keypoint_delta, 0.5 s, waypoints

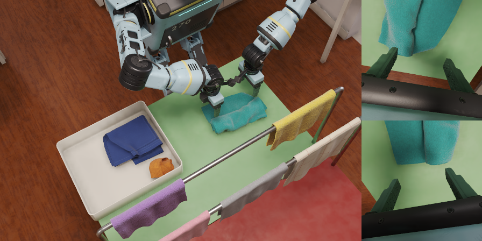R 58 1466 883, -1 100 0, 51 0 -86, 83. L 224 1468 978, 0 100 -1, -51 1 86, 84. Base. Camera 2372, -4 87 49, 100 4 0

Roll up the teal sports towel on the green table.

R551540481487500516509500480 L529540459490500522514500482 B500500500
